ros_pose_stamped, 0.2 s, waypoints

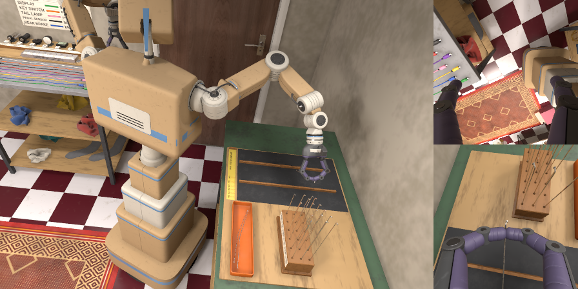R 74 -706 183, -49 -34 -80, -51 86 -5, 0, tips 0 -7 130, 0 6 131. L 348 468 244, 0 0 -100, -1 -100 0, 126, tips 0 75 146, 0 -74 147. Base. Camera -798 -649 1030, 68 28 -68, 46 -88 9
right_pose: {position: {x: 0.0744, y: -0.7058, z: 0.1828}, orientation: {x: 0.246, y: -0.917, z: 0.108, w: 0.295}}
right_gripper: {position: 0.0000}
right_thumb: {thumb_x: 0.0000, thumb_y: -0.0067, thumb_z: 0.1297}
right_index: {index_x: 0.0000, index_y: 0.0056, index_z: 0.1306}
left_pose: {position: {x: 0.3482, y: 0.4679, z: 0.2441}, orientation: {x: -1.000, y: 0.003, z: 0.000, w: 0.001}}
left_gripper: {position: 0.1261}
left_thumb: {thumb_x: 0.0000, thumb_y: 0.0745, thumb_z: 0.1460}
left_index: {index_x: 0.0000, index_y: -0.0741, index_z: 0.1465}
base: {forward: 0.0000, left: 0.0000, turn_left: 0.000}

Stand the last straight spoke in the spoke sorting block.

right_pose: {position: {x: 0.0042, y: -0.6623, z: 0.2491}, orientation: {x: 0.254, y: -0.826, z: 0.166, w: 0.475}}
right_gripper: {position: 0.0006}
right_thumb: {thumb_x: 0.0000, thumb_y: -0.0035, thumb_z: 0.1275}
right_index: {index_x: 0.0000, index_y: 0.0003, index_z: 0.1277}
left_pose: {position: {x: 0.3478, y: 0.4674, z: 0.2445}, orientation: {x: -1.000, y: 0.003, z: -0.001, w: 0.000}}
base: {forward: 0.0003, left: -0.0004, turn_left: 0.000}
